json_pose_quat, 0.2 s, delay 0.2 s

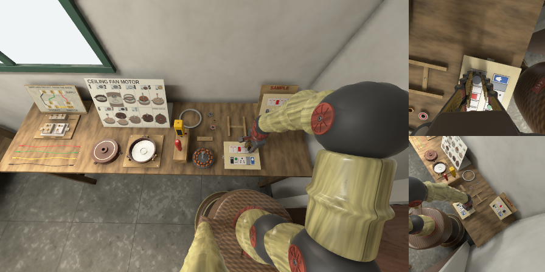R 417 85 68, 3 -4 -100, -82 -57 0, 22. Camera 33 213 908, 39 15 -91, 35 -94 0
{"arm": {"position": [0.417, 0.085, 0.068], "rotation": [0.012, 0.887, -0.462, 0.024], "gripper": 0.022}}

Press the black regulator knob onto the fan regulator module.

{"arm": {"position": [0.417, 0.086, 0.068], "rotation": [0.016, 0.887, -0.461, 0.020], "gripper": 0.036}}
